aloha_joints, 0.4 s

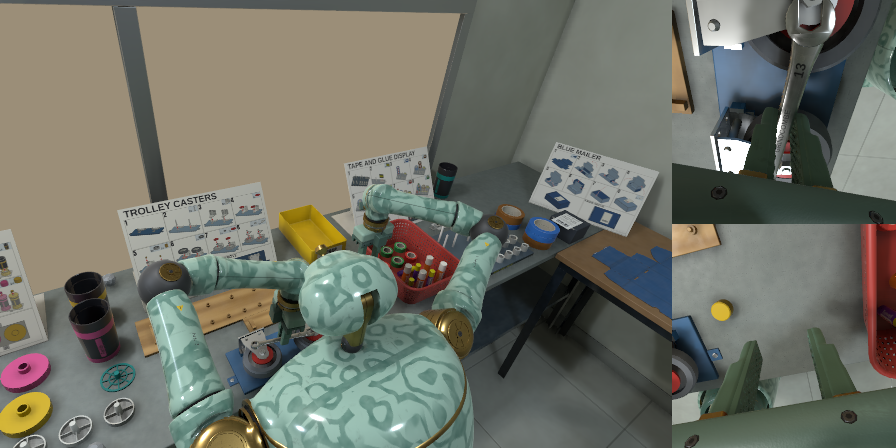R joints 148 64 -119 114 146 -112 82, 468 -324 176, 1 0 -100, -1 -100 0, 40. L joints 127 4 -106 108 135 -93 27, 401 -14 80, 1 12 -99, -99 15 1, 13. Torso joints 189. Base. Camera -184 315 926, 64 -50 -58, -55 -83 10
[2.218, 0.070, -1.841, 1.887, 2.363, -1.629, 0.479, 0.11, 2.584, 1.114, -2.078, 1.981, 2.551, -1.954, 1.439, 0.36, 0.189, 0.000, 0.000, 0.000]

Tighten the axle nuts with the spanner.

[2.231, 0.092, -1.850, 1.924, 2.362, -1.609, 0.522, 0.00, 2.585, 1.114, -2.078, 1.982, 2.552, -1.954, 1.440, 0.36, 0.189, 0.000, 0.000, 0.000]
